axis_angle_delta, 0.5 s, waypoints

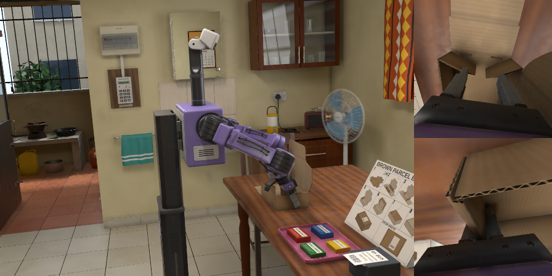R 473 -74 781, 40 -5 -92, 3 100 -4, 16. L 464 140 835, 1 0 -100, 100 -7 1, 61. Base. Camera -239 -1903 1476, 16 97 -18, 98 -17 -6

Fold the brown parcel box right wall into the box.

right position: -0.2 0.2 -0.2; rotation: 0.08 1.00 -0.05 16.0; gripper: 1.5
left position: 0.0 0.1 -0.9; rotation: -0.25 0.89 -0.39 0.9; gripper: 6.1
base: 0.0 0.0 0.0
